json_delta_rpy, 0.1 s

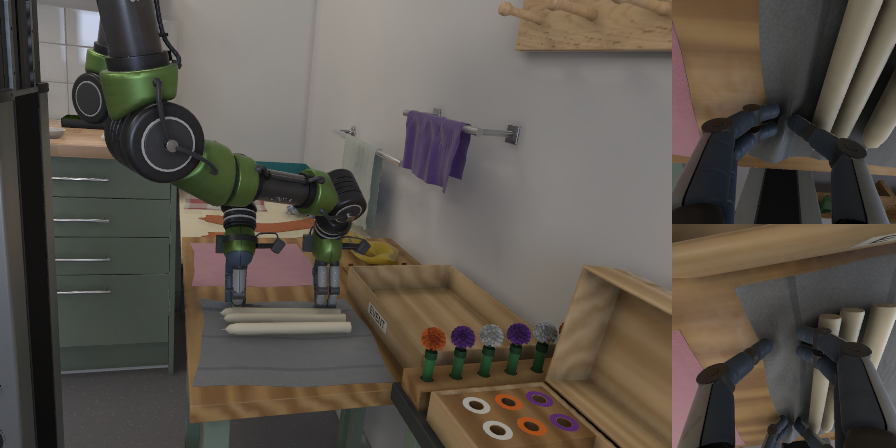R 437 13 18, 0 -3 -100, 0 -100 3, 24, tips 0 -21 145, 12 21 147, -12 20 147. L 272 15 14, 0 3 -100, 0 -100 -3, 9, tips 0 12 142, 12 -13 144, -12 -14 144. Camera 199 -919 455, 25 93 -28, 97 -23 10

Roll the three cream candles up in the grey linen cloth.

{"right": {"position": {"x": -0.3, "y": -0.1, "z": -1.0}, "grip": 0.21}, "left": {"position": {"x": -0.2, "y": 0.3, "z": -0.9}, "grip": 0.11, "thumb": {"thumb_x": 0.0, "thumb_y": 1.1, "thumb_z": 0.4}, "index": {"index_x": 0.0, "index_y": -2.2, "index_z": 0.7}, "middle": {"middle_x": 0.0, "middle_y": -2.1, "middle_z": 0.9}}}
